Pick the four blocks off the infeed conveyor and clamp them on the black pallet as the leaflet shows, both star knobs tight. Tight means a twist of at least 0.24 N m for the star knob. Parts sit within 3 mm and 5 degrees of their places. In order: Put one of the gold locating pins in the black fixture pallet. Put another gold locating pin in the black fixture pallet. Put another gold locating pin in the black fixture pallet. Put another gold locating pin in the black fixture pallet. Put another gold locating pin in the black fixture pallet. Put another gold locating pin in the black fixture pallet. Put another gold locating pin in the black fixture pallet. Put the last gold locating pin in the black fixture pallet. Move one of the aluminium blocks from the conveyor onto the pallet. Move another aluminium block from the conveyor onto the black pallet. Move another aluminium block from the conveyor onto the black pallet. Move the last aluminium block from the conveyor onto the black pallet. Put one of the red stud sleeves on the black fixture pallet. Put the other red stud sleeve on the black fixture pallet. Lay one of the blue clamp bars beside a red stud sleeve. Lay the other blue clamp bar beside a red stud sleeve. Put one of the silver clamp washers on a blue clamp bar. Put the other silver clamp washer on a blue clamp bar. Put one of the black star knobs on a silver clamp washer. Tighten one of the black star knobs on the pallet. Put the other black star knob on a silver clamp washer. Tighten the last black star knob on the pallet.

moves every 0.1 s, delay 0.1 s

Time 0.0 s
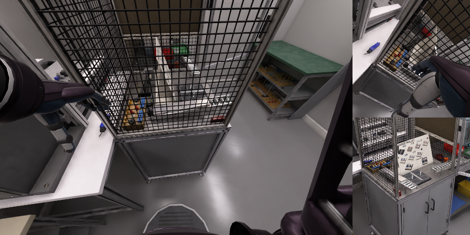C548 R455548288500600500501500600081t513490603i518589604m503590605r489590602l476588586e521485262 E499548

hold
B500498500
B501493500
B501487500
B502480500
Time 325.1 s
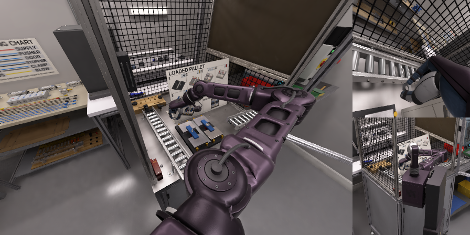C544 R503603357489599502402489516008t513523605i513551606m506537556r492534550l482534545e578553312 E440543

R543506481499493498500
R539512483499494498500
R529516489500496499500
R514519495500498499500
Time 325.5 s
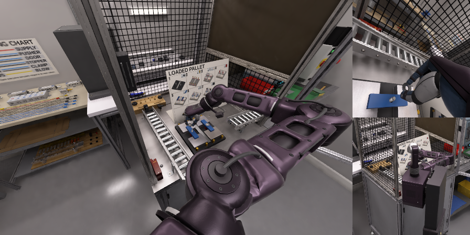C544 R521607348491600501401491508008t513523605i513551606m506537556r492534550l482534545e586555298 E440543

R503516498
R499508499
hold
hold
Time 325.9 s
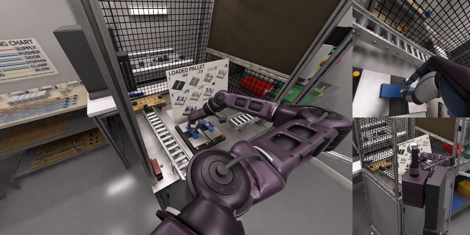C544 R523613347492600501401492506008t513523605i513551606m506537556r492534550l482534545e587557295 E440543

hold
hold
R498500501
R497500501
hold
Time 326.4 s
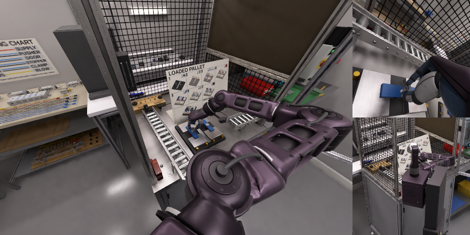C544 R523613348492600501401492506008t513523605i513551606m506537556r492534550l482534545e587557296 E440543

R498500500
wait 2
R498500500
R498501500
R498502500
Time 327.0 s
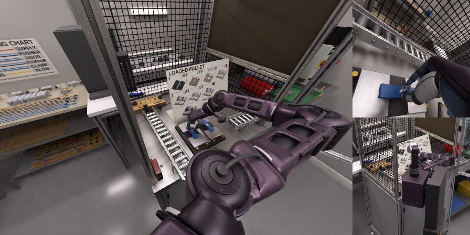C544 R523613348492600501401492506008t513523605i513551606m506537556r492534550l482534545e587557296 E440543

R498503500
hold
hold
hold
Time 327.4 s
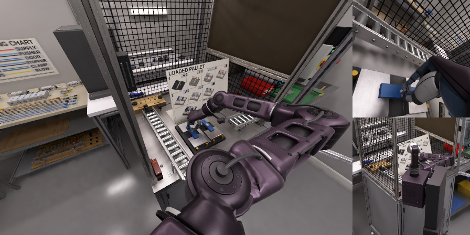C544 R523614348492600501401492506008t513523605i513551606m506537556r492534550l482534545e587558297 E440543

R499500499
R500500499
hold
R499501500
R499502500
R498503500
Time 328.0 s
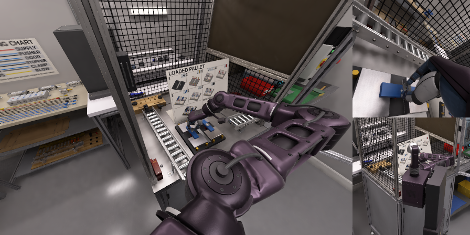C544 R523614348492600501401492506008t513523605i513551606m506537556r492534550l482534545e587558296 E440543

R498503499
R499503499
R499502499t499508498i501492498r499501500
R499501500
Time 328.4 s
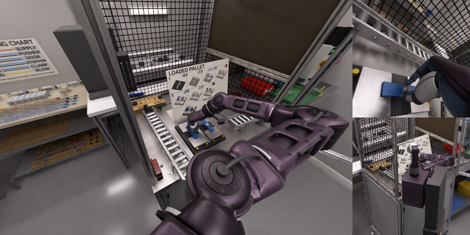C544 R523616348492600501401492507008t513523605i513551606m506537556r492534550l482534545e587558296 E440543

hold
hold
Rt501506498i501494498
Rt500502500i500498500
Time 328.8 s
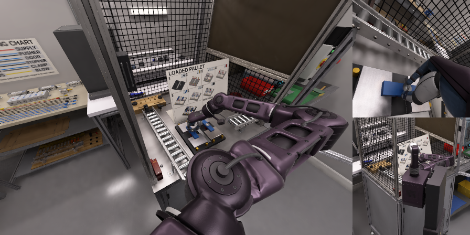C544 R523616348492600501401492507008t512523605i513551606m506537556r491535550l482534545e587558297 E440543

Rt500499500i500501500
Rt500497500i500503500
Rt500495499i500505499
Rt500493500i499510499m500499503r500500502l500499502
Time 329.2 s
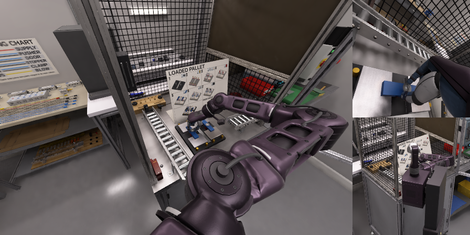C544 R523616348492600501401492507011t512522605i513553607m506537556r491535550l482534545e587558297 E440543

Rt501497500i500507499m500499504r500500503l500498502
Rt501500500i500503500m500500504l501498503
Rm499500504
Rt500502500i500499500r500500502
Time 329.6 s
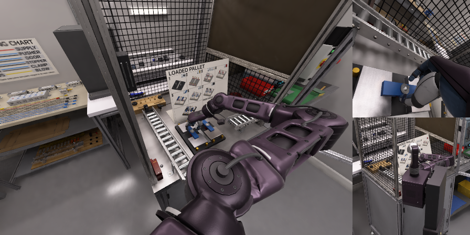C544 R523616348492600501401492507019t512517605i513561605m506536559r491535552l482532547e587558297 E440543

R498499499l500500501
hold
R499496499r500500501
R498486498l500501501
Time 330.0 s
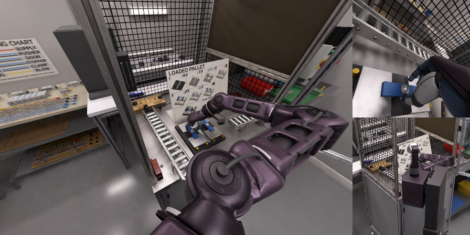C544 R523616348492600501401492506017t513519605i513560606m505536562r491535554l482532549e587558297 E440543

R497475495r500499501
R497474492
R496479490
R497488494
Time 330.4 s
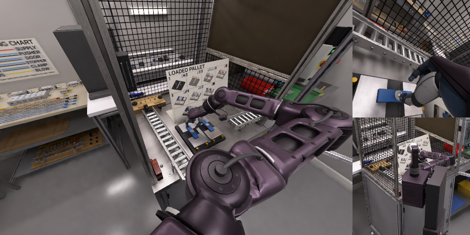C544 R522606346492600501401492507017t513519605i513560606m505536562r491534555l482533550e588554294 E440543

R498496498
hold
hold
Rt500499500i500501500m500501501
Rt500493501i501508501m500501510
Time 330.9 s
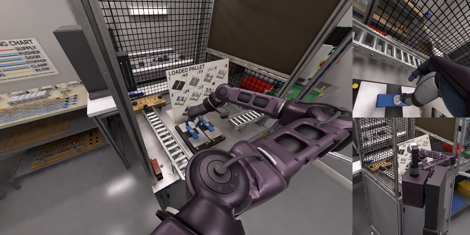C544 R522604345492600501401492507017t513519605i513560606m505536562r491534555l482533550e588554293 E440543

Rt500483501i501518501m499510528
Rt500476499i504522500m499535540
Rt500478497i505517498m499546532
Ri506512497m501542514
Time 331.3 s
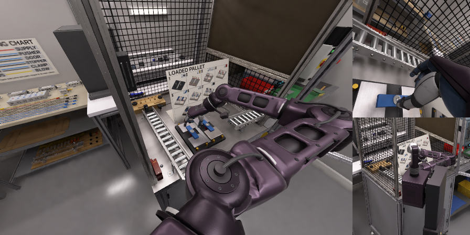C544 R522604345492600501401492507046t512504606i514578607m504546591r491534555l482533550e588554293 E440543

Rm502524502
hold
hold
R487499505500501500500t500505502i500499500m500497500
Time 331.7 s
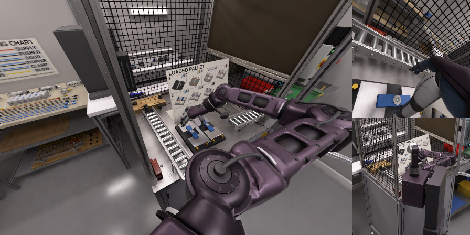C544 R522604345492600501401492507081t512490603i520586605m505589606r491534555l482533550e588554293 E440543

R474498512500503501500t500518502i500490500m500488500
R463498518500505502500t500516501
R456498521500506502500i500493499m500489500
R453498522500507501500t500507499i500492499m500489499
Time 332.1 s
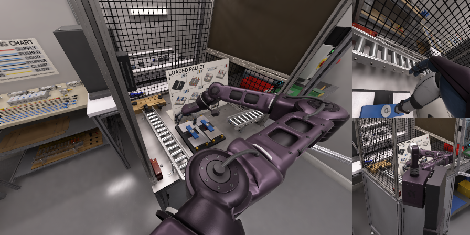C544 R513604350490600501401490510062t512504605i520577606m505579606r491534555l482533550e584553301 E440543

R453498522501507501500i500496500m500494500
R453497523501507502500i500496500m500495500
R454497524501508502500t500503500i500499500m500499500
R455498526501512502500t501507500i500497500m500497500r500500499l500500499
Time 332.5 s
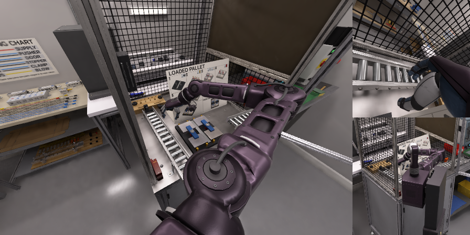C544 R491603362488599502403488522047t512511604i520570606m505570605r491534555l482533550e570552321 E440543

R458498528501515502500t500501500i500499500m500498500r500500501l500500501
R464498529501516501500t500505500i500497500m500496500r500500499l501500500
R470498528501518500500t500497500i500499500m500499500r500500501l501500501
R476499527501518500500t500497500m500501500
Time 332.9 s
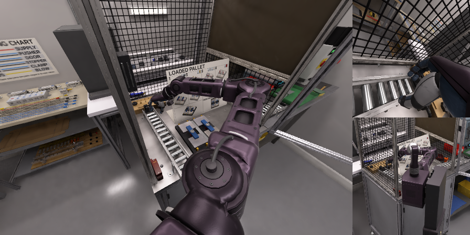C544 R476602373487599504409487539041t513514604i520569605m505567605r491534555l482533550e560554329 E440543

R478499528501518500500
R478500530501519500500m500501500
R478500532502519500500
R478500535502518500500
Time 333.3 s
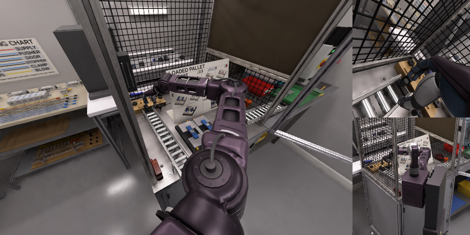C544 R465602387489599508425487564044t513512604i520568605m505568605r491534556l482533550e544559338 E440543

R478500538501518500500e459506512
R483501539502518498500e459503509
R490503539504517495500e460502506
R502506537506515492500
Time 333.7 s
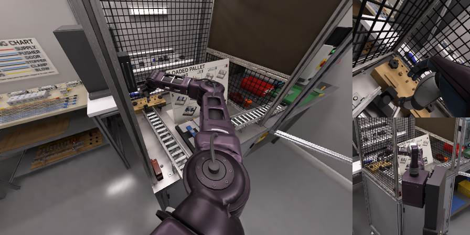C544 R458603402492599510441487580044t513511604i520568605m505568605r491534556l482533550e531561341 E440543

R514508533507513489500
R524509528508511487500
R529509525509509486500
R530510522508508486500
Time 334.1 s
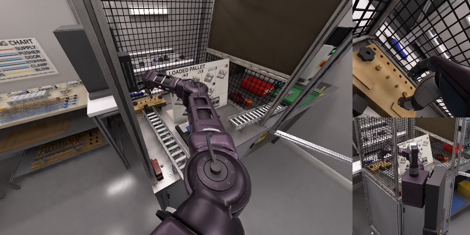C544 R464607418513597520457488589044t513511604i520568605m505568605r491534556l482533550e518563343 E440543

R528510520507507486500
R523508516506506488500
R516505511505504492500
R509502505503502496500
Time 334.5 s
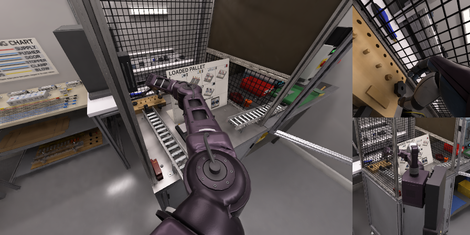C544 R475611426531592525462487592044t513511604i520568605m505568605r491534556l482533550e514564342 E440543

hold
hold
hold
hold
hold
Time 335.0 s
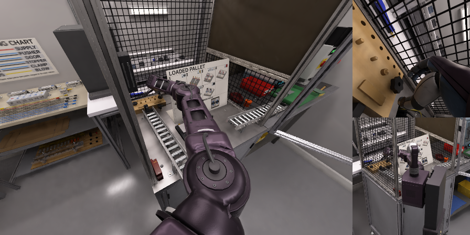C544 R477612428534590527464486592044t513511604i520568605m505568605r491534556l482533550e514565342 E440543

R501498498
R502498497
hold
hold
R500499499
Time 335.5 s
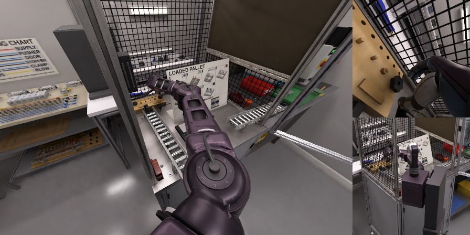C544 R478612427534590527464486592044t513511604i520568605m505568605r491534556l482533550e514565342 E440543

hold
R497503501
R495508503
R495510503
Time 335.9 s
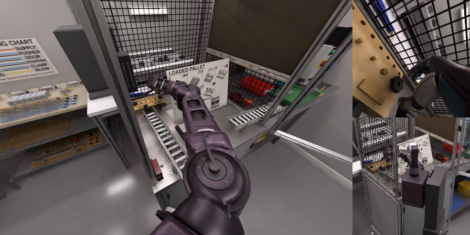C544 R477613428534590527464486592044t513511604i520568605m505568605r491534556l482533550e511566342 E440543

R497510501
R499509499
R500508498
R500505498
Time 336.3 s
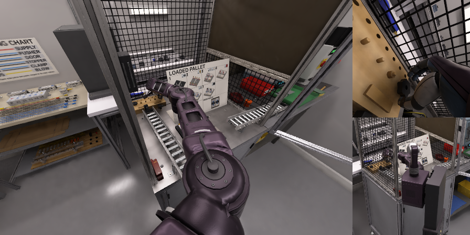C544 R476617429534590527464486592044t513511604i520568605m505568605r491534556l482533550e508568341 E440543

hold
R501500499
hold
Rt501505500i500495500m500495500
hold
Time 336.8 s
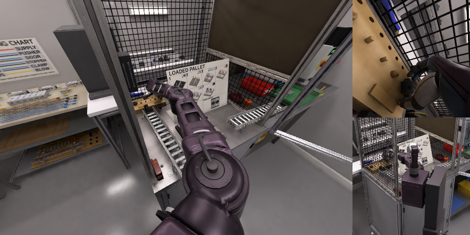C544 R476618429534590527464486592043t512512604i520568605m505568605r491534556l482533550e508568342 E440543

Ri500495500m500495500
Rt501504500i500495500m500495500
Rt500504500i500494500m500495500
Ri500494500m500495500
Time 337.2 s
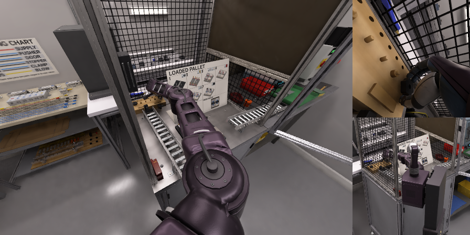C544 R476618429534590527464487592034t512515604i520562606m505562605r491534556l482533550e508568342 E440543

Rt501501500i500499500m500499500
Rt501506499i500498499m500497499r500500499l500500499
Rt502511498i500496498m500495498r500500497l500500498
hold
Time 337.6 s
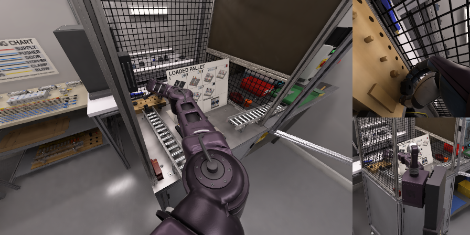C544 R476618429534590527464486592031t512516604i520559605m505560606r492534555l482533549e508568342 E440543

Rt501508499m500496499l501500498
Ri499497500r500500498l501500498
Rr500500498
Rr500500498l500500498
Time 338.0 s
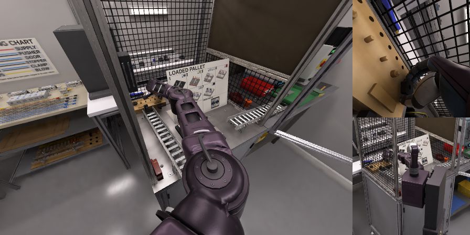C544 R476618429534590527464486592031t512516604i520559605m506560606r492534552l483533547e508568342 E440543

hold
R500498499i500496499r500500498l500500498
R500489498
R498478496
R492475489498498504500r500501498l500501499
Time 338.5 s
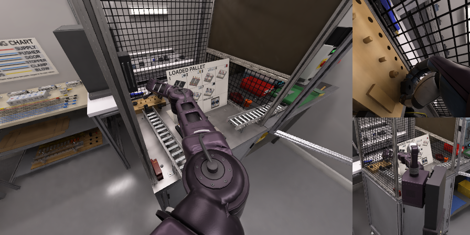C544 R476615429534590527464486592031t512516604i520559605m506560606r492534550l482533545e510566342 E440543

R484477482495495509500
R478483477494494512500t501509498
R475487475493493514500t502511498i499496499m499495498r500501499l500501499e516492501
R475490473493492514500t502512498i499495499
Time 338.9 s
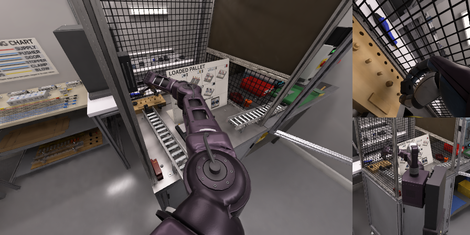C544 R467607422520595523459487590030t512516604i520559605m506560606r492534548l482534544e517562343 E440543

R477490472493491514500t501512498
R484491468493490512500r500501499
R493492463494487510500l500501500
R504494459495485507500
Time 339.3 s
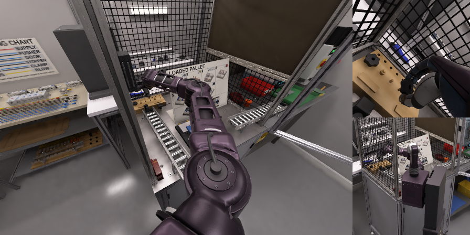C544 R459604411501599516451487586030t513517604i520559605m505559605r492535547l482534543e523561342 E440543

R514496458497484504500
R520498459498482502500
R523499459499482501500
R523499462499482500500
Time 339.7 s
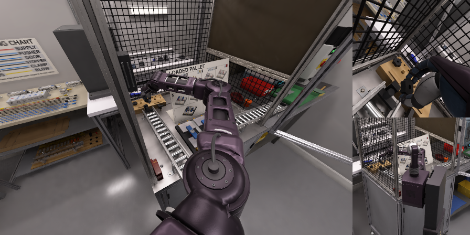C544 R463602391490599510430486570030t513517604i520559605m505560605r492536547l482535543e545558337 E440543

R524499463499482500500
R524499465499482500500t499511498m501495498
R523500467499482500500
R523500468499482500500
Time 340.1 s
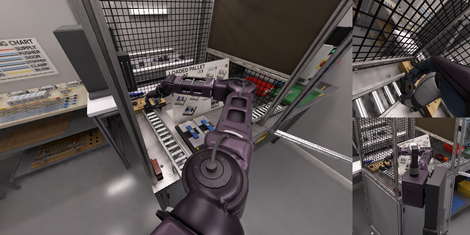C544 R473602376488599507414486549030t512517604i520559605m505560605r492536547l482535543e559554330 E440543

R522500470499483500500
R517500476500487500500e518499487
R512501483500491500500
R506501490499495499500t501509498m499495499
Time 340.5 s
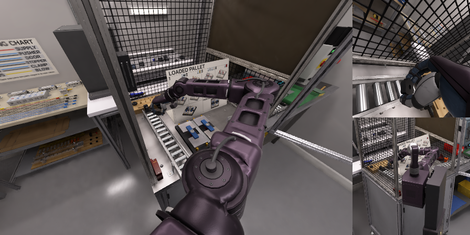C544 R481602365486599505406485531030t511517604i520559605m506560605r492536547l482535543e566553325 E440543

R501501496499498499500t501507499i499496499m499496499
hold
Rt501508499
Ri500497500
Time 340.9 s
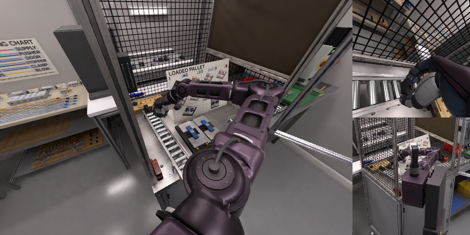C544 R482602362487599504405486526031t512516604i519559605m505560605r492536547l482535543e567553323 E440543

hold
hold
R499500500
hold
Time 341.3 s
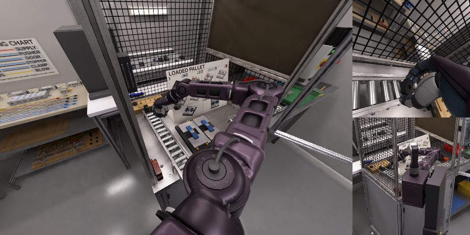C544 R482602363487599504405486526031t512516604i520559606m505560605r492536547l482535543e567553323 E440543

hold
hold
B497499498
B487494490
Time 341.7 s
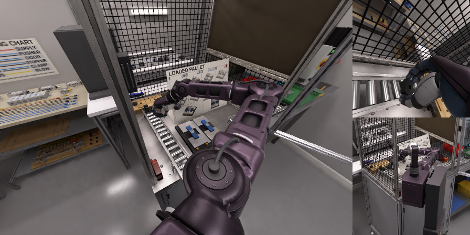C544 R482602363487599504405486527031t512516604i520559606m505560605r492536547l482535543e568553323 E440543

B474487478
B461482468
B453479462
B451478460
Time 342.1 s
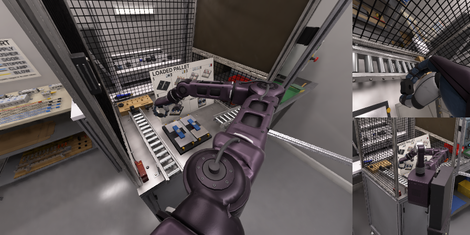C544 R483603363487599503405486527031t512516604i520559606m505560605r492536547l482535543e564553324 E440543

B454480462
B462483468
B475488479
B488495490
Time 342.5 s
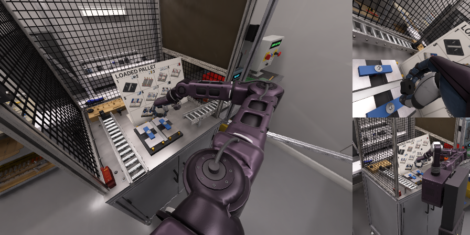C544 R482602363486599504405486526031t512516604i520559606m505560605r492536547l482535543e563553324 E440543

hold
hold
hold
hold
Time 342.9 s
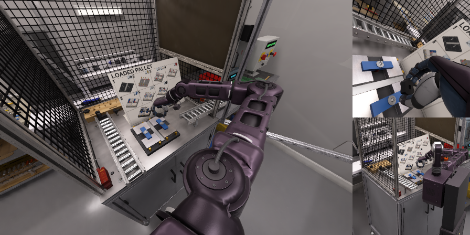C544 R482602363487599504405486526031t512516604i520559606m505560605r492536547l482535543e568553323 E440543

hold
hold
Rt501508499i499496499m501497500
hold
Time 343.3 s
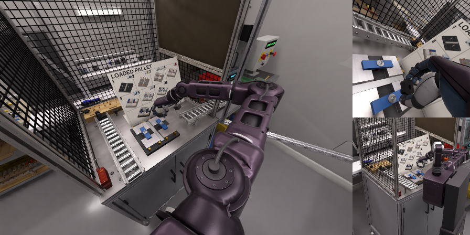C544 R482602363487599504405486527031t512516604i520559606m505560605r492536547l482535543e567553323 E440543

hold
R500500499503498500500
R500500498507495499500
R499501498510492499500
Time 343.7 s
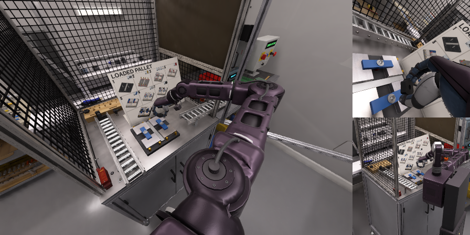C544 R482602363487599506404485524031t512516604i519559605m506560606r492536547l482535543e567553323 E440543

R499501498511491499500
R500501497512491498500
R500501497513490498500
R500502498513490499500
